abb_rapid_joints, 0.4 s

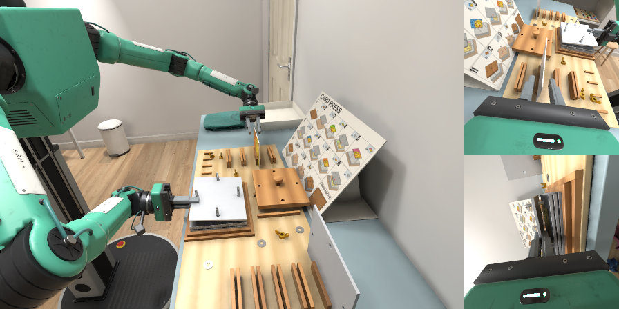R joints 44 41 -115 115 -54 -95 26, 456 -175 873, 100 0 -9, -9 0 -100, 4. L joints 63 40 -86 62 -36 60 -98, 683 197 914, 0 -86 -51, -100 0 0, 30. Torso joints 739. Base. Camera 575 -731 1360, 0 86 -51, 100 -5 -7
T_ROB_R: MoveAbsJ [43.7,41.3,-115.0,115.0,-54.1,-94.7,26.1], vmax, fine, tool0;
T_ROB_R: g_MoveTo 4.0;
T_ROB_L: MoveAbsJ [63.3,40.4,-85.6,62.1,-36.4,60.0,-98.0], vmax, fine, tool0;
T_ROB_L: g_MoveTo 29.9;
Set_torso [739.1];
Set_base [0.0,0.0,0.0];

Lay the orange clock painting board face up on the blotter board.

T_ROB_R: MoveAbsJ [43.7,41.3,-114.9,115.0,-53.9,-94.7,26.0], vmax, fine, tool0;
T_ROB_R: g_MoveTo 19.0;
T_ROB_L: MoveAbsJ [63.3,40.4,-85.5,62.1,-36.4,60.0,-98.0], vmax, fine, tool0;
T_ROB_L: g_MoveTo 0.0;
